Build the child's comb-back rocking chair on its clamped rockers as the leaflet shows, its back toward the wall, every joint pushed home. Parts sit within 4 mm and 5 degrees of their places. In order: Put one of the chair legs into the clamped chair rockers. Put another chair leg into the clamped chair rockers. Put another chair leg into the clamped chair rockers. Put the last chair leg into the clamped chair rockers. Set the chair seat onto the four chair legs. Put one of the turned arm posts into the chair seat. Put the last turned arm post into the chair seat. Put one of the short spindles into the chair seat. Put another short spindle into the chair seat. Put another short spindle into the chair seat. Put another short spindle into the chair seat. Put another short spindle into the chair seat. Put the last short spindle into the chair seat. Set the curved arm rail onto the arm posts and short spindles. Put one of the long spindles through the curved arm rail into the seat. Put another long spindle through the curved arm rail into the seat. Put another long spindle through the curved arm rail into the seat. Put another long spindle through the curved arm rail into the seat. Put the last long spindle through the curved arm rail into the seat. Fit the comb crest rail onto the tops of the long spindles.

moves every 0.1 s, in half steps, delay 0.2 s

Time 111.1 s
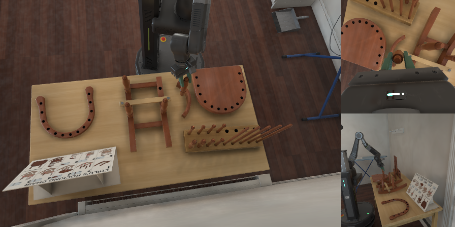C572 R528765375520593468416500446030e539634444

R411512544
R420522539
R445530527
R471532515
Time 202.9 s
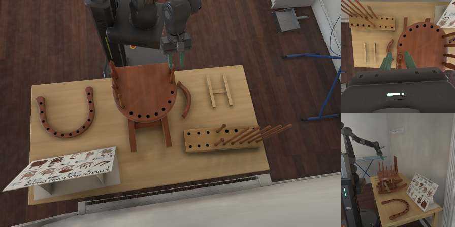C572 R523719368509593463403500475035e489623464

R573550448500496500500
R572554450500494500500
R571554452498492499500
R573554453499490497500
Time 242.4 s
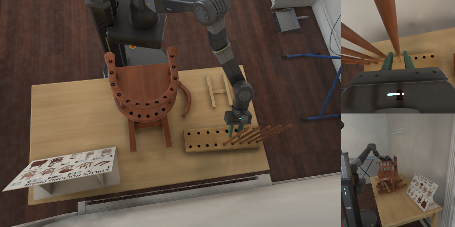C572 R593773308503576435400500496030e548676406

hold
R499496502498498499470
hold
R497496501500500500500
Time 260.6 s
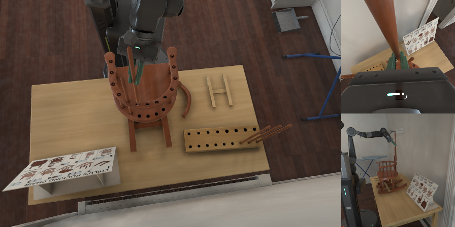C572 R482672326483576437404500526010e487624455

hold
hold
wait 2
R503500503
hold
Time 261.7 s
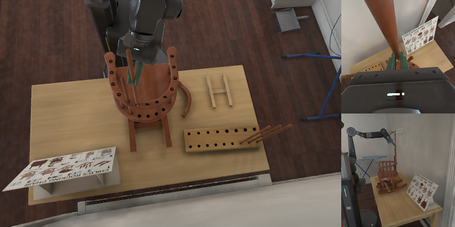C572 R482674327483575437404500527010e487624455

R501528503
R501540503
R501552503
R501558503
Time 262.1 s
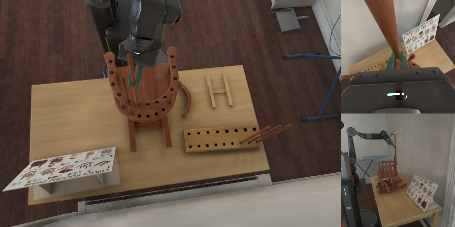C572 R482682327483575437404500527010e487624455

R501560503
R501560503
R501562503
R501562503
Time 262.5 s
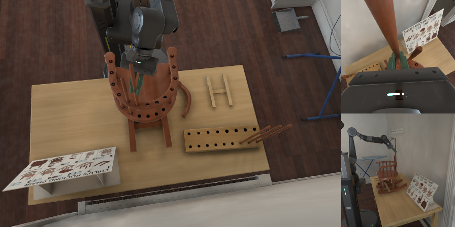C572 R482694327483575437404500527010e488625452

R501560503
R501554503
R501544503
R501534503
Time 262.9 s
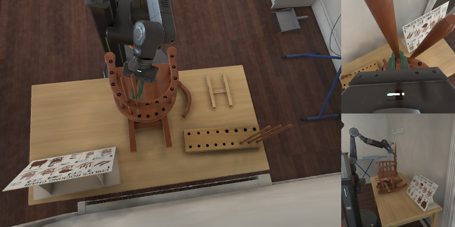C572 R483708327483575437404500527010e489626447

R500528504
R501524503
R499522502
R501522503
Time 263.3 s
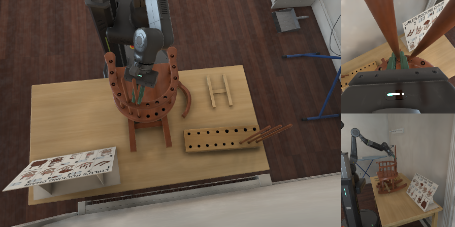C572 R483715327483575436404500527010e489627444

R501520503
hold
hold
R501504503501500498500
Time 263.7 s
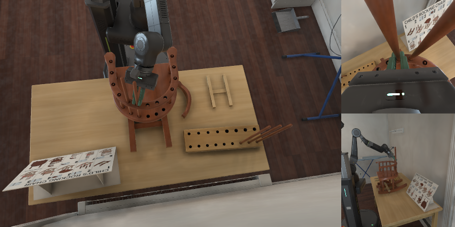C572 R483718327483575436404500527010e489627443

hold
hold
R502504501500500500512
hold
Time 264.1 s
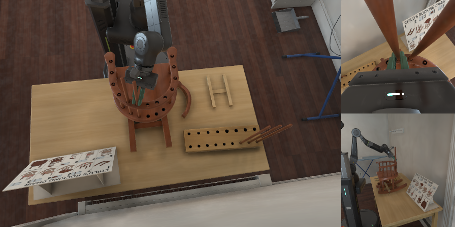C572 R482718327483575436404500527010e489627443

hold
hold
hold
hold
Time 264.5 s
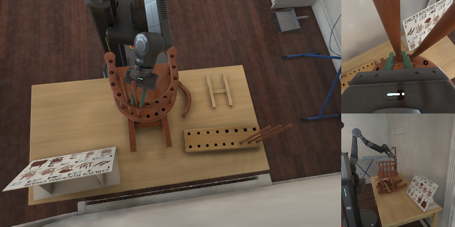C572 R483719327483575436404500527022e489628442

hold
hold
R505498526
R513498550500500500508
R521498559
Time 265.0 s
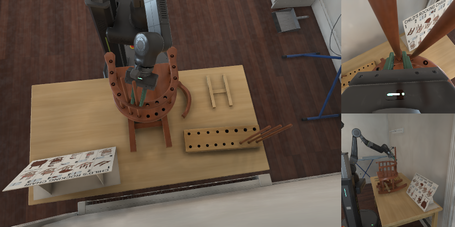C572 R483719327483575436404500527022e489627444

R532500552
R557498536500498500500
R582496520
R597496502500496500500
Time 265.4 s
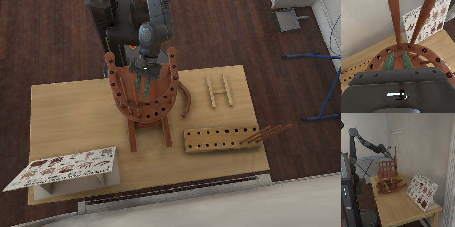C572 R489719339483575436404500527030e489625452

R604498490501494498500
R605500482501494498500
R604504479500494500500
R603514481500494500500
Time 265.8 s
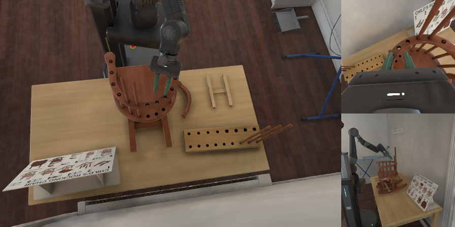C572 R510718338485575436403501523030e496626448

R603524483500492500500
R602532485500490500500
R599538488500490500500
R595544491500490500500
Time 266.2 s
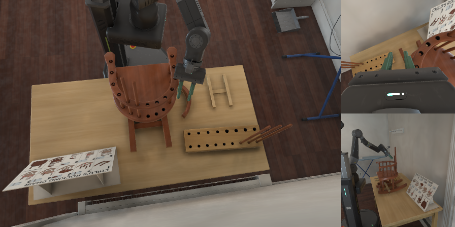C572 R536723333488575435402500518030e507631439

R595548493501488498500
R593550492501486498500
R590552493498486499500
R589556495498486499500
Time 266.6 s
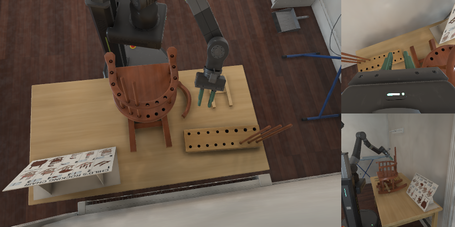C572 R555732330493576435401500510030e520638431

R589558497501486498500
R588558494501486498500
R586560494500488500500
R586560494500488500500
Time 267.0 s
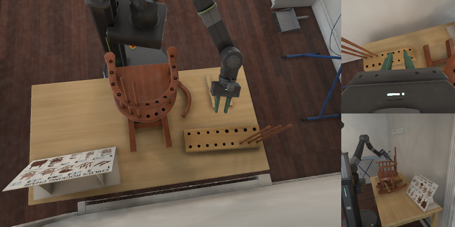C572 R578747328501576434400500499030e532648424

R586558494498488499500
R585558491498490499500
R582558486501492498500
R582556480501492498500
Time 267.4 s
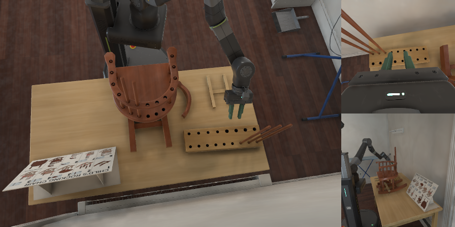C572 R597761326506575434400499491030e545661418

R576550473500492500500
R557534468
R535518470
R515506482499498497500
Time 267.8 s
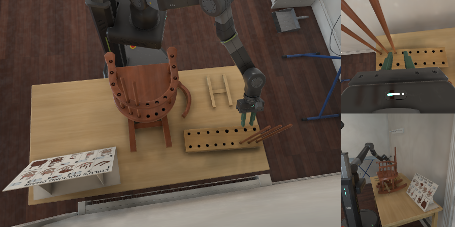C572 R613772320509576435401499486030e556678413

hold
hold
hold
hold
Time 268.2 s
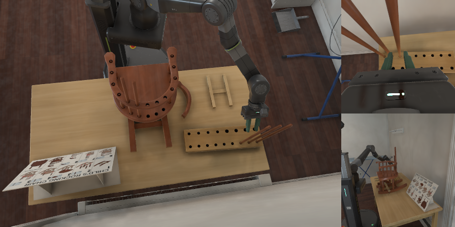C572 R615774317510576435401500485030e557681412

hold
R497496501
R496496500
hold
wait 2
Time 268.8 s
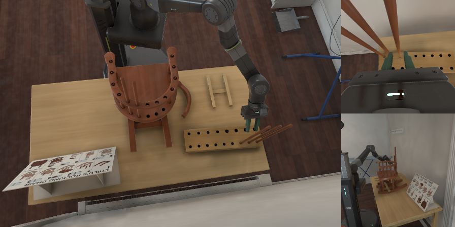C572 R615773317510576435401500485030e557680412

R501496481499500502500
R503496463
R503500463
R502496471
R499496485
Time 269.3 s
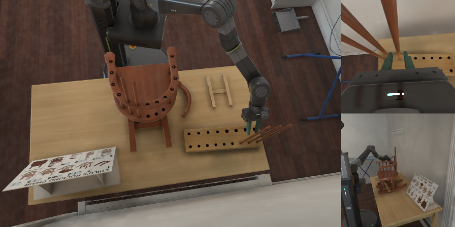C572 R616773312509576435401499485030e558685409

hold
hold
R499496502500500500470
hold
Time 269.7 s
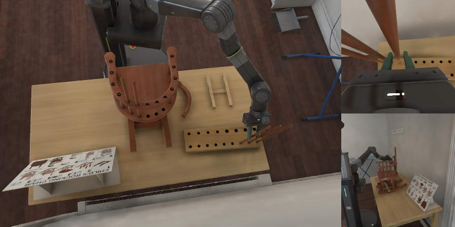C572 R616773308509576435401499485030e558687408

hold
R499498504
hold
hold
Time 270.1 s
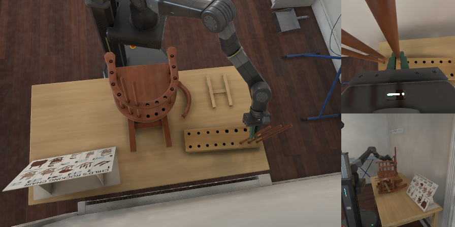C572 R616773308509576435401499485010e558687408

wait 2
R497476501
R497450501
R497434503
R492430504
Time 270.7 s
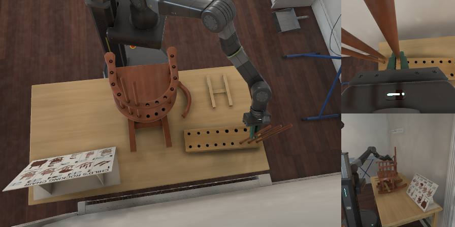C572 R616768308509576435401500485010e557684409

R474420505500502500500
R454412508500504500500
R438410511500506500500
R429414514500506500500
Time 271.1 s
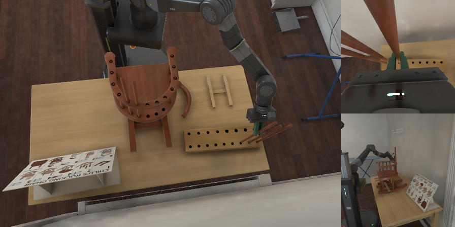C572 R613754309509576435401500486010e551673413

R422418514500506500500
R419420512500506500500
R418424514500508500500
R415426515500510500500
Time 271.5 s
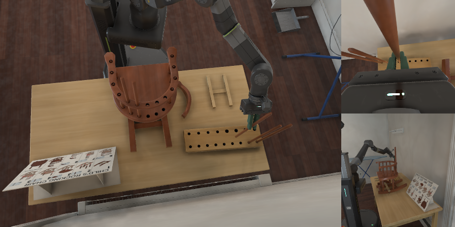C572 R597735312506576435400500490010e539656418

R415428515500510500500
R413428514500510500500
R413430514500512500500
R412430514499512502500
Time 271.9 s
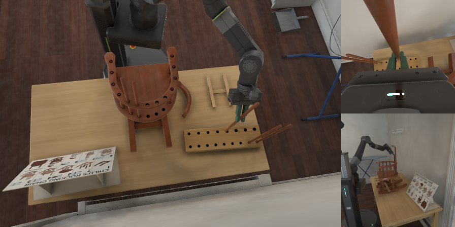C572 R578719314502576435400500497010e527644425

R412430514499512502500
R409432515500514500500
R409434515500514500500
R407436514500512500500
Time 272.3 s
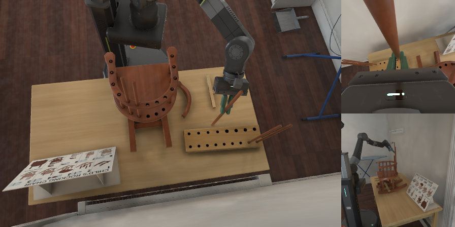C572 R559704317496575434400500506010e515636433

R407436514500512500500
R407438514500512500500
R407438514500510500500
R407440514500510500500
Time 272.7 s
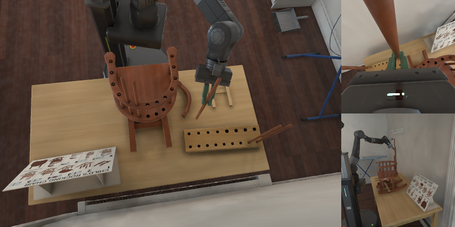C572 R539690320490575435401500516010e504630441

R407442514500508500500
R404444515499508502500
R403446515499506502500
R403452515500506500500
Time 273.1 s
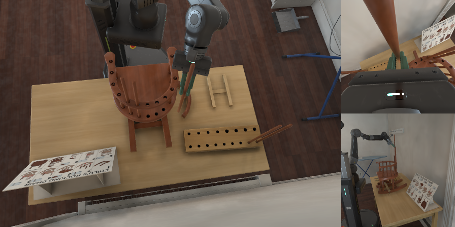C572 R518677323486576436402501522010e495626448

R409468515500506500500
R422486514
R448508508
R474524505500502500500
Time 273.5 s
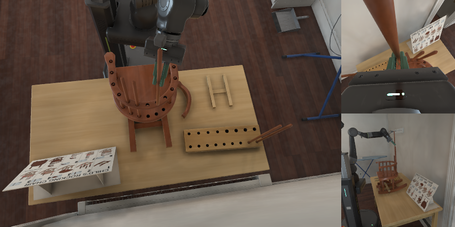C572 R497669326484576437403501526010e489625454

R492518504
R499504504
hold
hold
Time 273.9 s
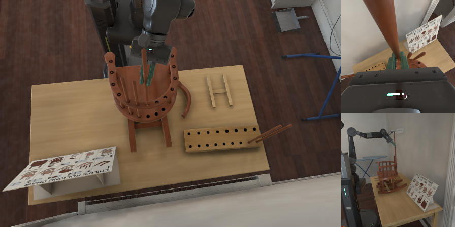C572 R492672327483576437404501527010e489625455

hold
hold
R501500503
R503500503
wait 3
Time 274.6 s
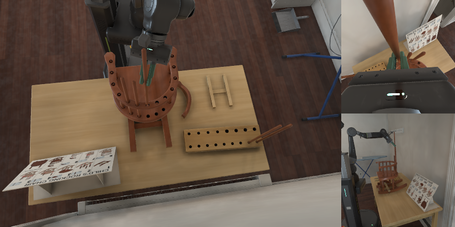C572 R492673327483576437404500527010e489625455

R502510501
R502520501502500501500
R502526501
R501528503
R501538503
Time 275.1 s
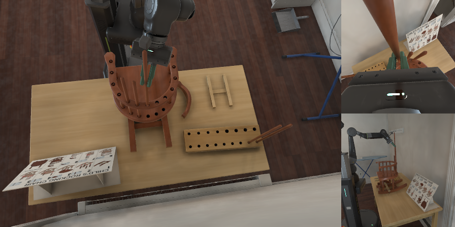C572 R492676327483576437404500527010e489625454

R499550502
R499558502
R500560504
R500560504
